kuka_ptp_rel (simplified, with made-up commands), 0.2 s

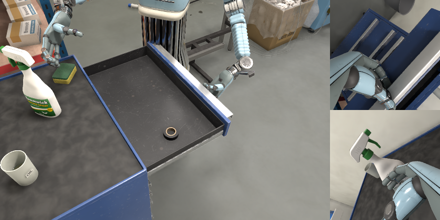R joints 0 38 -1 119 -131 40 -89, 518 -190 289, 30 95 -13, 88 -33 -34, 108, tips 16 23 126, 25 155 127, 7 155 127, -11 156 122, -28 156 103. L joints -22 25 9 75 123 -60 52, 323 288 54, 56 -63 55, -51 26 82, 29, tips 16 -64 127, 24 -105 127, 7 -113 127, -11 -104 119, -27 -117 106. Torso joints 569. Camera 1108 371 807, -62 -20 -76, -32 95 1

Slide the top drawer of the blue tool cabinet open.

R: PTP_REL {A1 -0.14, A2 -0.02, A3 0.10, A4 0.10, A5 -0.12, A6 0.02, A7 0.08}
L: PTP_REL {A1 1.61, A2 -0.71, A3 -1.00, A4 -0.36, A5 -0.99, A6 1.34, A7 0.49}
L: GRIP(32.3)
L: SET_index({index_x 0.0, index_y -2.7, index_z 0.2})
L: SET_ring({ring_x 0.0, ring_y -9.0, ring_z 3.3})
